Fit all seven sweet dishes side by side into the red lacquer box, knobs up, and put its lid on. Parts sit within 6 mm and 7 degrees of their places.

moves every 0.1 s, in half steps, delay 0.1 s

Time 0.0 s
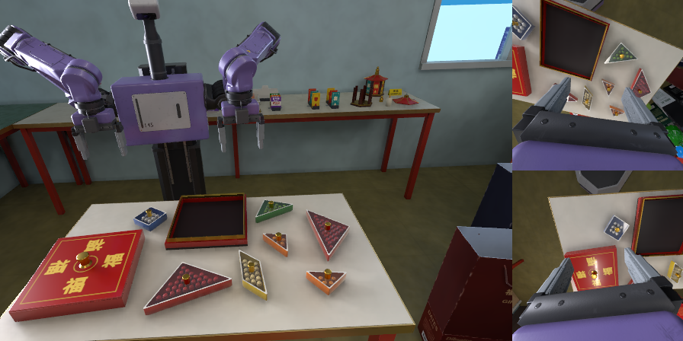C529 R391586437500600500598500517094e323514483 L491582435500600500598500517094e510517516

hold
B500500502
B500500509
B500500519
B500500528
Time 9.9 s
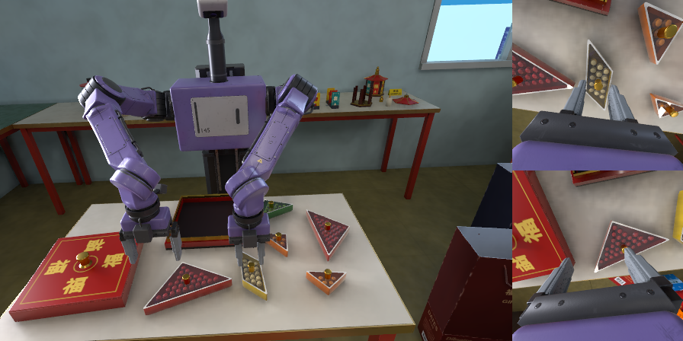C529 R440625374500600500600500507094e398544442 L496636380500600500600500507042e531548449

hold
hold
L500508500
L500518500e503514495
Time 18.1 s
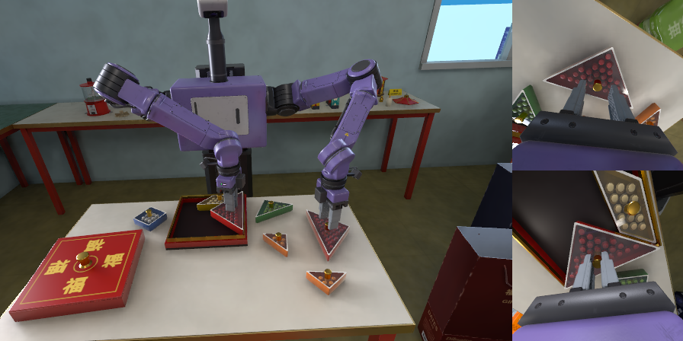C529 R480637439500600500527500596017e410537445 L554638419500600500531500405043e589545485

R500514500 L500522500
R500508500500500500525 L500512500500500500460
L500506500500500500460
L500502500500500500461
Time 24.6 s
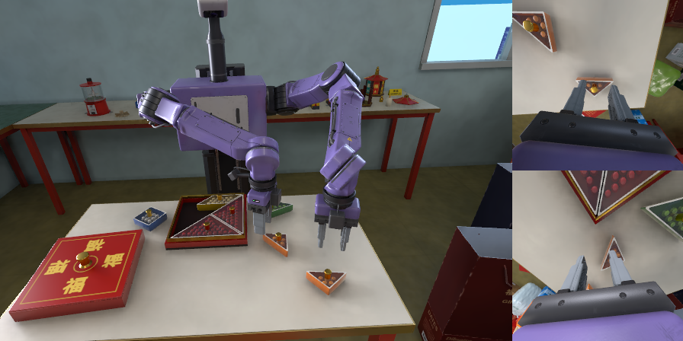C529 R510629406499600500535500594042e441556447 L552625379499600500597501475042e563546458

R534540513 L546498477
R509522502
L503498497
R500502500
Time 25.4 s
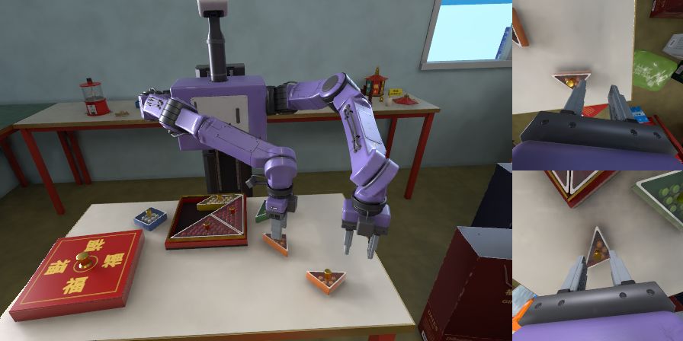C529 R516636408500600500535500594042e446561449 L561625376500600500596500471042e562549457

R498526500
R500528502e495524497
R500520500500498500500
R498514500500498500460
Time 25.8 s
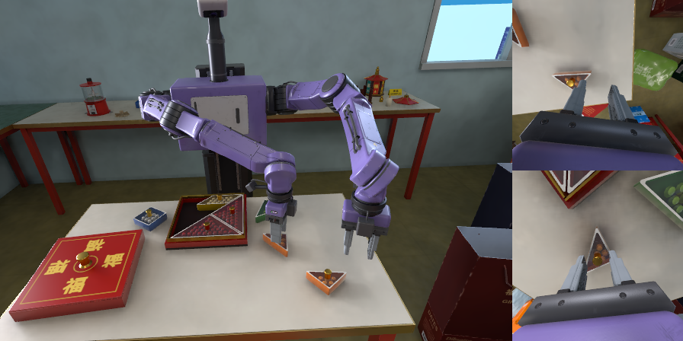C529 R516640408500600500535500594042e445565449 L561625375500600500595500470042e562550457

R500504498500500498460 L498498500
R500502500500500498462
R500500500500500500500
R500498500
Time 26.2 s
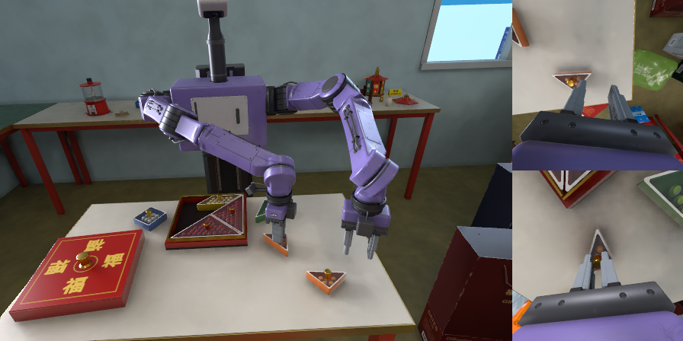C529 R516642408500600500534500594016e445565448 L561625375500600500595500470042e562550457

R498490500 L494502499
R494476501500502500500 L485508499500502500500
R476456504500506500500 L462520497500506500500
R451438509500512500500e437434476 L441532493500510500500
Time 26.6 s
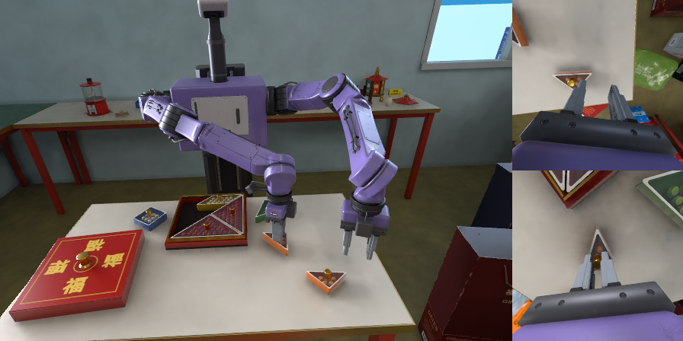C529 R515639408500600500534500594016e443562447 L559626375500600500595500470042e561550456

R417430515500522500500e399416470 L426542493500512500500
R388430522502528500500e378404477 L426546493500512500500
R368446525502534500500e370408489 L443538495498510500500
R361464528502536501500e371420501 L464526496
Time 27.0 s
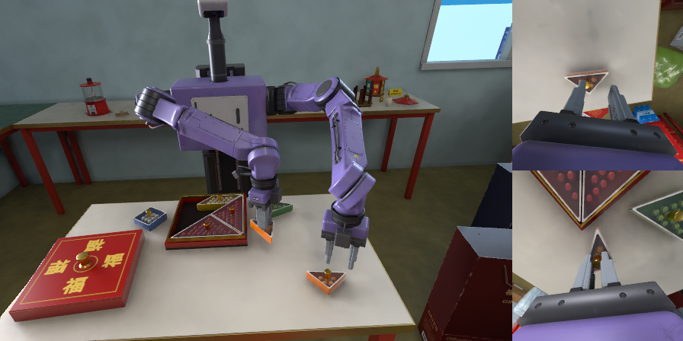C529 R497626411501600499550500587016e423545443 L546634374500600500592500462042e556553453

R361482528502536501500e375436511 L485512499
R361492528502536501500e381448520
R359500529502536501500e383458527 L500502500
R359502529502536501500e385464535
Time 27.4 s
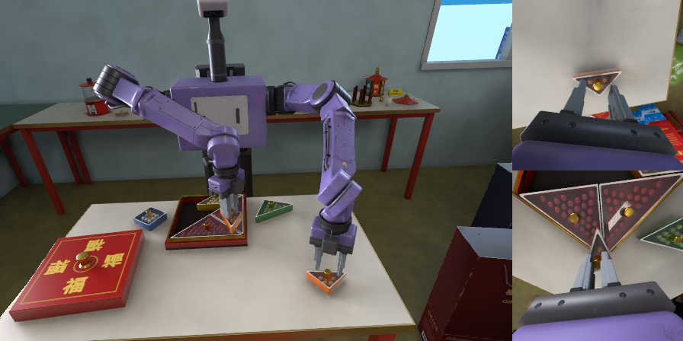C529 R475624416501600499566500575016e401535446 L544636374500600500592500461042e555554453

R361502528502536501500e386470541
R365504528502536501500e392478546
R378516524500532502500e407490542
R400530521500526502500e428502533
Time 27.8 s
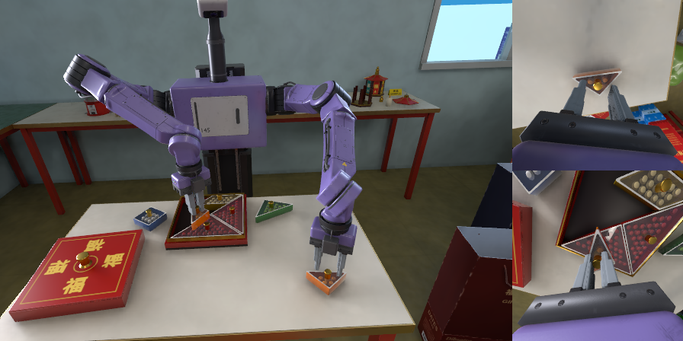C529 R450625421501600500581499559016e381531454 L544636373500600500592500461042e555554452

R435534513500516502500
R466530506
R488518501500504502500
hold
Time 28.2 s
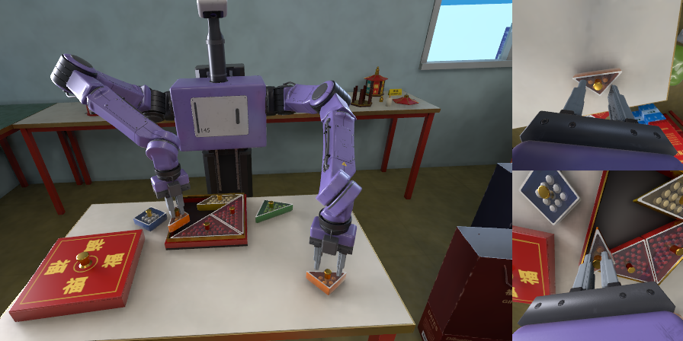C529 R439630423500600500586500551016e375532456 L544636373500600500592500461042e555554452

hold
hold
R499504502
R500510502
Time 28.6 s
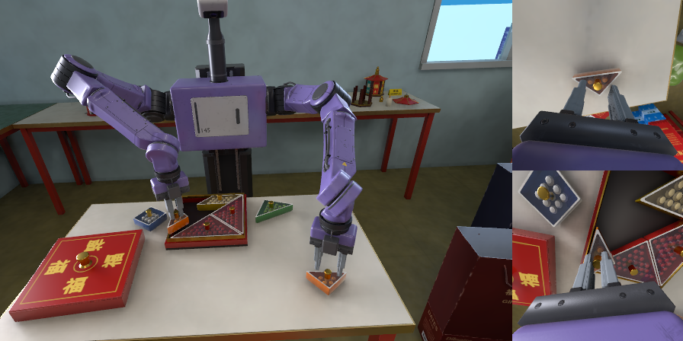C529 R439631423500600500586500550016e376532456 L544636373500600500592500461042e555554452

R500520502
R500526500
R500530500 L498508500
R500530500500500498500 L498516500
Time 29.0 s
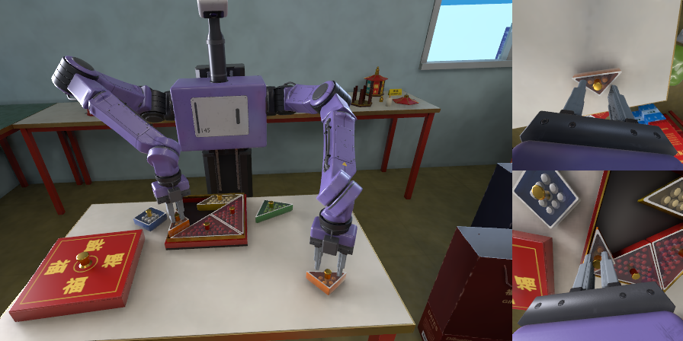C529 R439635423500600500586500551016e377533454 L544636373500600499592500461042e555554452

R500526500 L499526502502502500500
R500520500 L500528500
R500514500 L500522500
R500508500500500500526 L500514500500500500460
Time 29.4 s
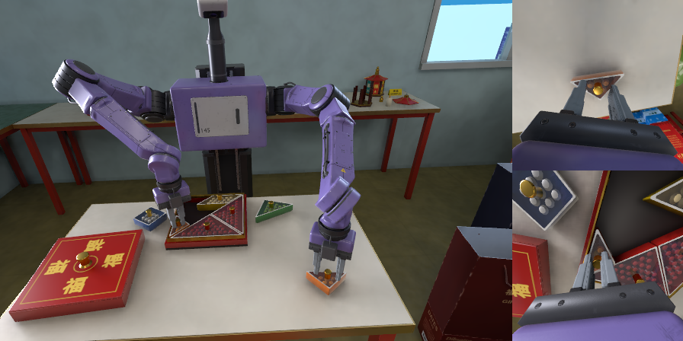C529 R439639423500600500586500551016e378535453 L544641374500600501592500460042e554557451

L500504500500498500460
L500500502500500500465
hold
hold
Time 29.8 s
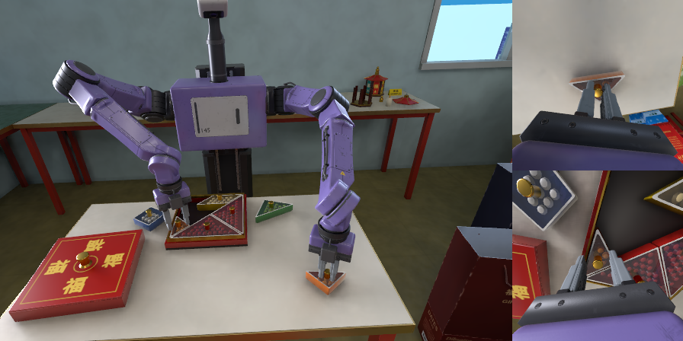C529 R439640423500600500586500551042e378535453 L544641374500600501592500461016e554557451

R500490500e494500501 L500488500
R498480500e489496507 L495474503e510484508
R493468504e483490514 L479450517498498500500e516458517
R484462510 L458436539e520436524
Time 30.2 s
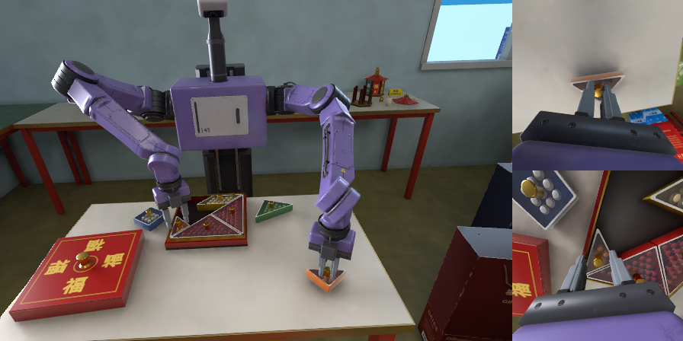C529 R439637423500600500586500550042e376534454 L543638374500600500592500461016e555554453

R459468526 L431426563500496500500e514414536
R430480543 L409430583e507410539
R401492558 L393448595502496500500e497416538
R390498565 L388470600502496500500e487428534
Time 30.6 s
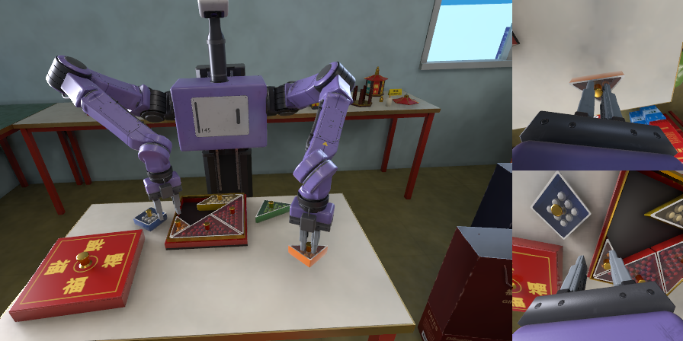C529 R428632430501600500586500551042e364533463 L528625387500600499593500463016e557538459

R397508561 L388488600502496500500e477440526
R418514552 L390496600502496500500e468448522
R447518535 L390500600502496501500
R472518519 L390502600502496501500
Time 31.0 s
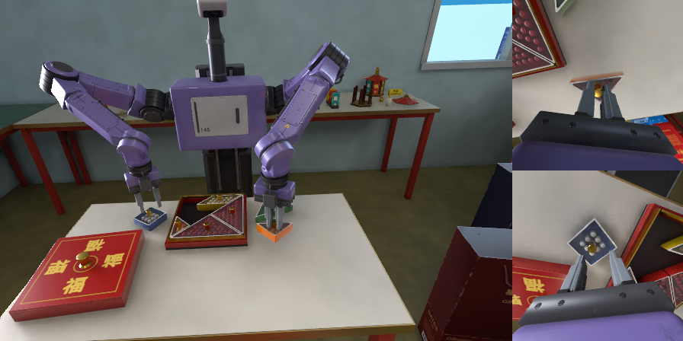C529 R412634439501600500586499551042e348539478 L508624405501600499594499465016e552528464

R489514507 L390502600500496502500
L390500600500496500500
L390500600500496500500e433468514
L388500600502496501500
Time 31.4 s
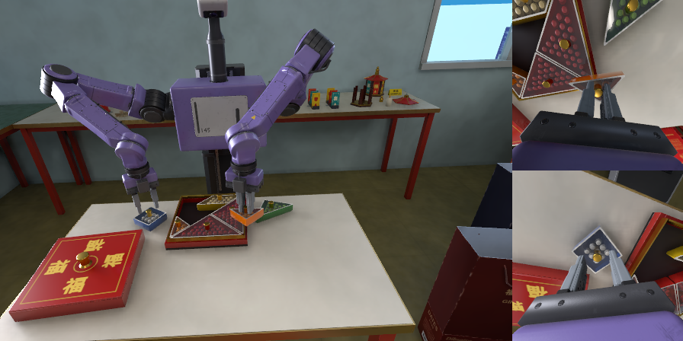C529 R411636440500600500586500551042e348540478 L488624423501600499595499468016e540520467

L388502600502496501500
L391504597502496501500
L401516587
L418528573500498502500
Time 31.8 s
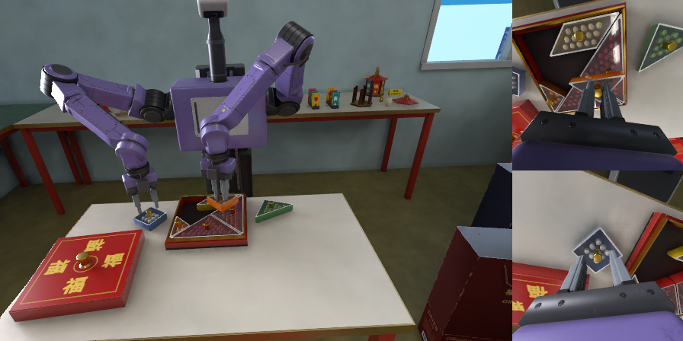C529 R411636440500600500586500551042e348540478 L469625441501600500595499470016e526516470

L445534548500498502500
L471530525e468512493
L488520511e488510491
hold
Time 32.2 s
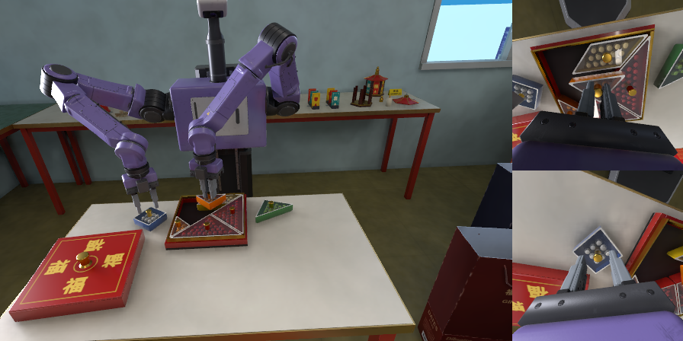C529 R411636440500600500586500551042e348540479 L461630447500600500596500471016e518517470

hold
hold
L500504498
L501510496
L501518496
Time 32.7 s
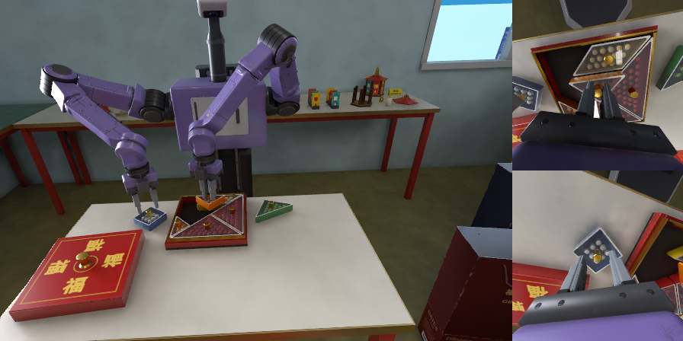C529 R411636440500600500586500551042e348540478 L461631447500600500596500471016e517518469

L500524498
R500508500 L500528500
R500518500 L500530500
R500526502 L500528500
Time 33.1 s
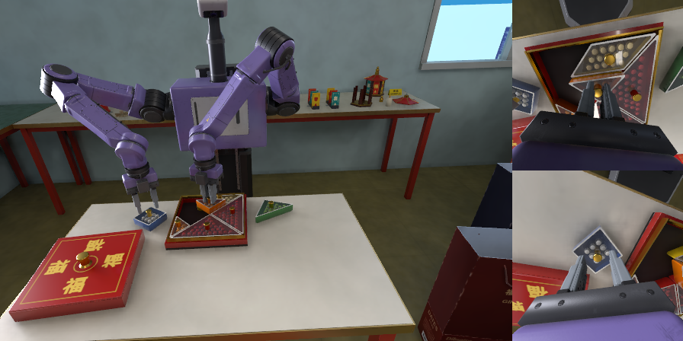C529 R411637440500600500586500551042e348540478 L461636447500600500596500471016e515520467

R500526502 L502522500
R500520500 L502514500
R500512500500500500460 L500508502500500500526
R500506500500500500460
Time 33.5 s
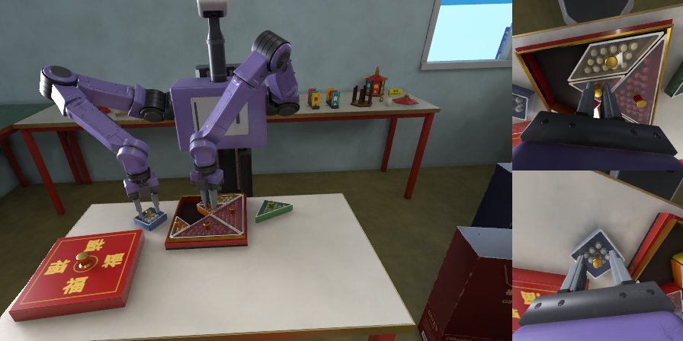C529 R411641440500600500586500550042e349541475 L461639447500600500596500471016e513521467

R500502500500500500471
hold
R500500500 L500498498
R500488500 L500488500
R502472501 L502478500
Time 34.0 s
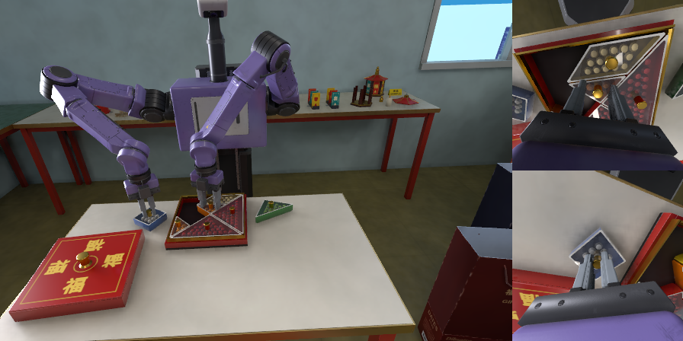C529 R411641440500600500586500550017e349541476 L461640447500600500596500471042e513521467

R513448501500502500500e500482516 L511466502500504500500
R529432499500504500500e512470509 L525460502500506500500
R567426495500512502500e546446479 L560470502500514500500
R603432490500516502500 L597482502500524500500
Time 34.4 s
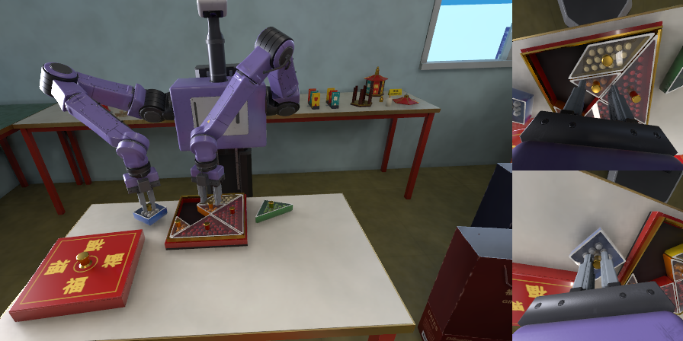C529 R415630440500600500588500548017e352535477 L465633447500600500594500467042e520518469

R635454489500520500500 L628494503500532500500e609484511
R648478490500522498500 L643498504500534500500e623490516
R632506494500520498500 L647500507500536498500e629498525
R603524494500516498500 L645502507500536498500
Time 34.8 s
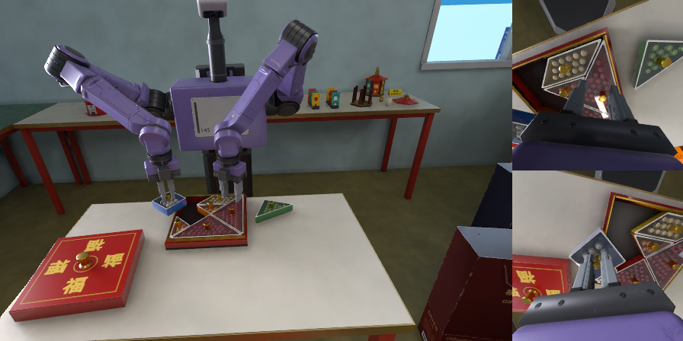C529 R437624438499600500593501537017e374524463 L487632447499600500587500451042e542515472

R563534498501510498500 L631506506500534498500
R531532499 L610512505501528498500
R508522500500502498500 L573518504501518498500
L538520503
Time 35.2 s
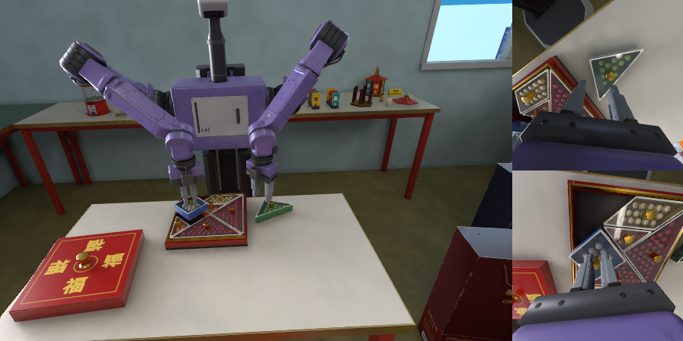C529 R448630438499600501595500532017e384525457 L509633448499600500575500434042e560517478

L515514501500504498500
hold
hold
hold
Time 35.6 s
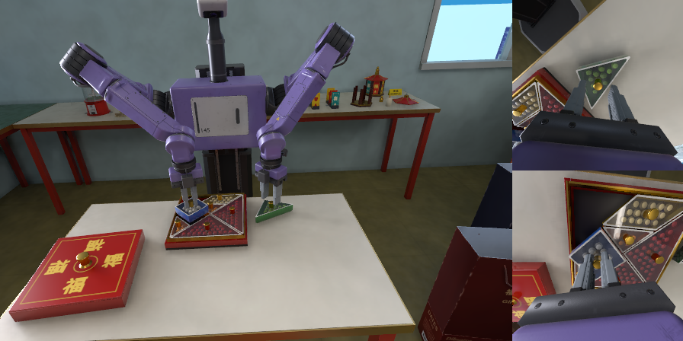C529 R447631438500600500595500532017e384525457 L512636449500600500573500432042e560518478

R502504500
R500510498
R500518500
R500524500e503514487 L500502500
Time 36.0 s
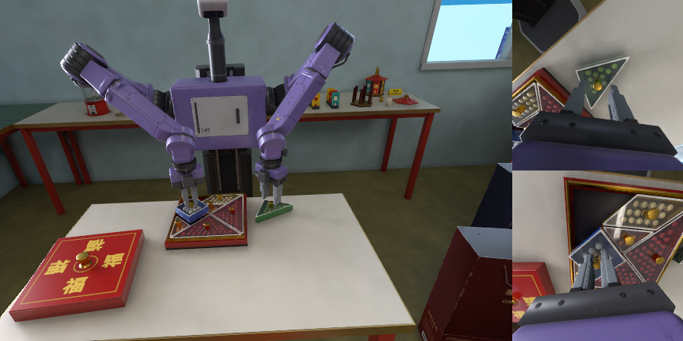C529 R448632437500600500595500532017e385525457 L512636449500600500574500432042e560518478

R500528500 L500508500
R500530500 L500518502e499510486
R500526500 L500524502
R500522502 L500528502
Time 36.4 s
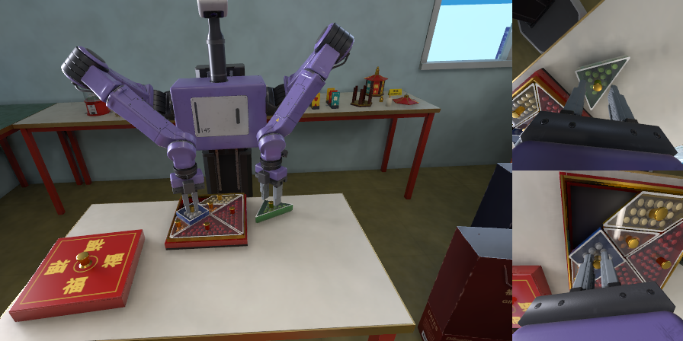C529 R448637437500600500595500532017e386528454 L512638449500600500573500432042e560519476

R500514500 L500522500
R500508500500500500526 L500514500500500500460
L500506500500498500460
L500502500500498500460
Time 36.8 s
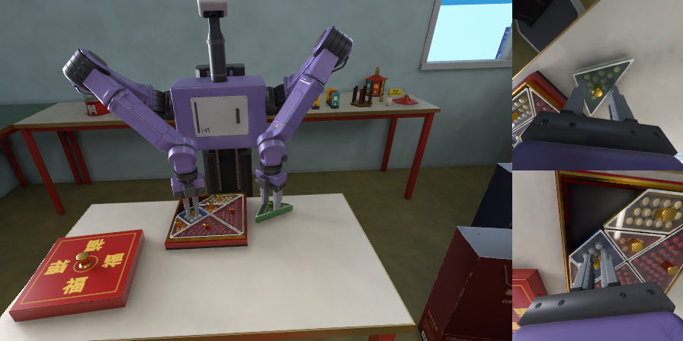C529 R448640437500600500595500532041e387529453 L512641449500600500574500432025e558520473

hold
R500498500 L500498500
R500488500 L500488500
R498476500 L498476500
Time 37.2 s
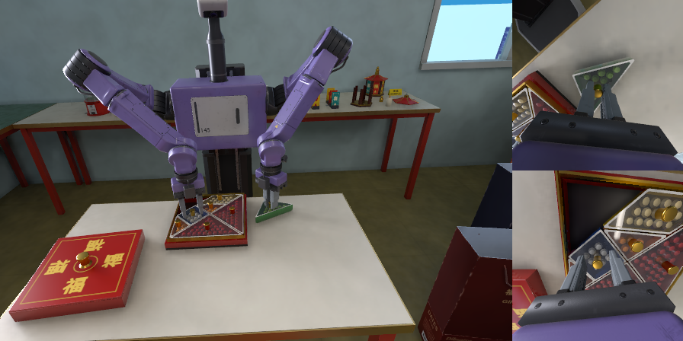C529 R448640437500600500595500532043e387528453 L513641449500600500574500433017e558520474

R493460496 L492456502
R483450488 L482440504500498500500
R457456465e442500526 L454430505500494500500e492474529
R436468447 L430434506500490500500e474478512
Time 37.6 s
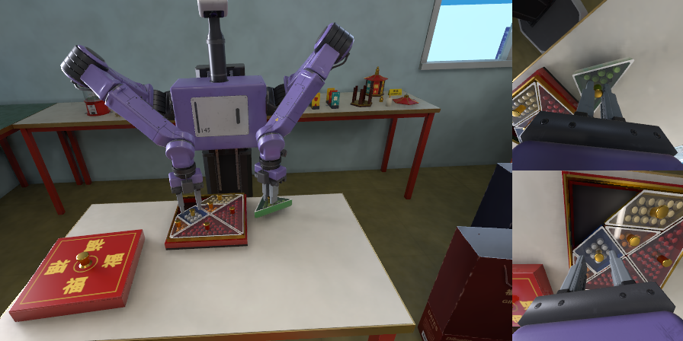C529 R445631435500600500595500532043e381526457 L509631449500600500575500434017e559516479

R444486454 L437456504e494502493
R469494474 Le532534480
L492496502e562560473
Le568570474
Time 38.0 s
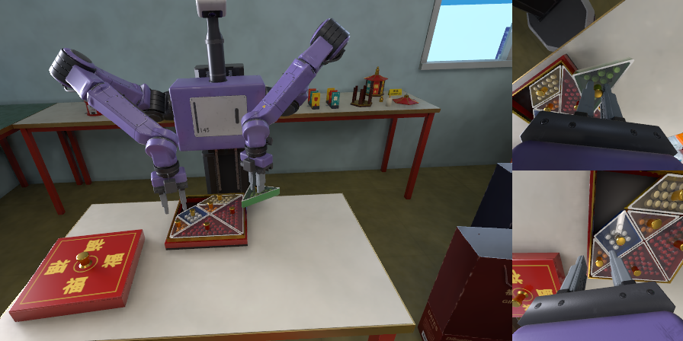C529 R437630429500600500595499532043e375528459 L501626450501600500577499436017e562520477

Le564574477
R493500496500498500514 L492498500500498500500e548570476
R457502465 L449492504500492500500e489534463
R421502434 L403486508500486500500e427496449
